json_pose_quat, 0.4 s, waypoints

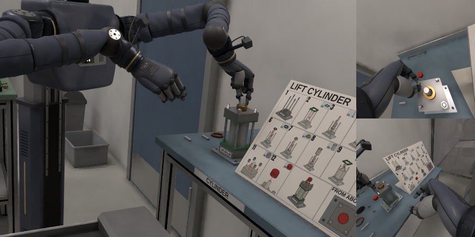R 494 -64 205, 12 70 -71, 99 -17 0, 11, tips 15 28 124, 15 65 125, 6 43 74, -10 40 66, -21 39 59. L 581 191 171, 20 -5 -98, -25 -97 0, 1, tips 15 -35 124, 16 -58 126, 6 -45 63, -10 -42 56, -22 -41 51. Base. Camera 1055 -956 427, -51 82 -26, 84 54 9
{"right": {"position": [0.494, -0.064, 0.205], "rotation": [0.247, -0.705, -0.596, -0.293], "gripper": 0.011, "thumb": [0.015, 0.028, 0.124], "index": [0.015, 0.065, 0.125], "middle": [0.006, 0.043, 0.074], "ring": [-0.010, 0.040, 0.066], "little": [-0.021, 0.039, 0.059]}, "left": {"position": [0.581, 0.191, 0.171], "rotation": [0.014, 0.986, -0.127, 0.104], "gripper": 0.001, "thumb": [0.015, -0.035, 0.124], "index": [0.016, -0.058, 0.126], "middle": [0.006, -0.045, 0.063], "ring": [-0.010, -0.042, 0.056], "little": [-0.022, -0.041, 0.051]}, "base": [0.000, 0.000, 0.000]}

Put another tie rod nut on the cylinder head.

{"right": {"gripper": 0.012, "middle": [0.007, 0.043, 0.073], "little": [-0.022, 0.039, 0.060]}, "left": {"position": [0.581, 0.191, 0.169], "gripper": 0.000, "thumb": [0.017, -0.050, 0.119], "index": [0.019, -0.043, 0.120], "middle": [0.006, -0.044, 0.062], "little": [-0.021, -0.041, 0.051]}}
